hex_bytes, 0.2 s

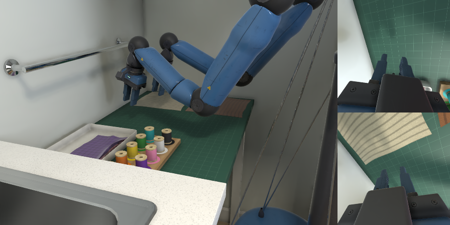R -57 341 1205, -24 95 20, 73 31 -61, 29. L -164 340 1080, -24 95 20, 72 31 -62, 31. Base. Camera 437, -1 35 94, 100 3 0

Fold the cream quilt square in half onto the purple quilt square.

8257E880A8007FC7E2A918257F880A7FF7FC7E3AB48027F67FF
